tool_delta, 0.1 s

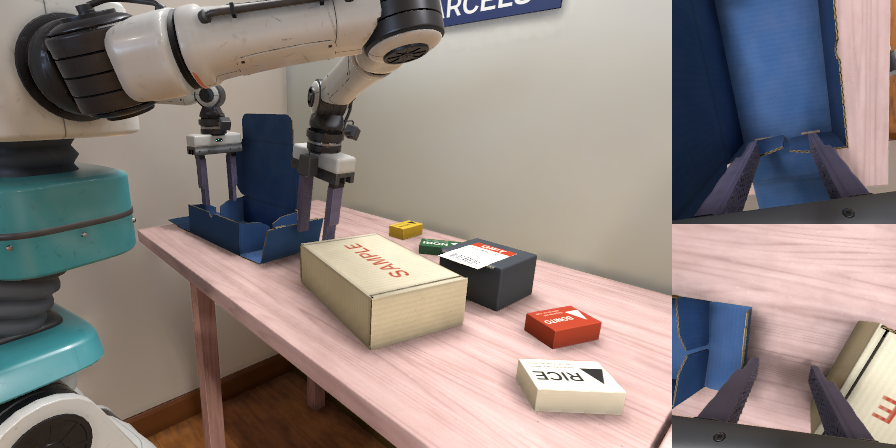R -39 238 795, -10 99 11, 68 15 -72, 67. L -304 229 1068, 1 100 2, -73 2 -68, 65. Base. Camera 1110, 0 27 96, 100 -1 0

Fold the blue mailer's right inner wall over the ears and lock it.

R501498544487500500500 L497499516497500500501
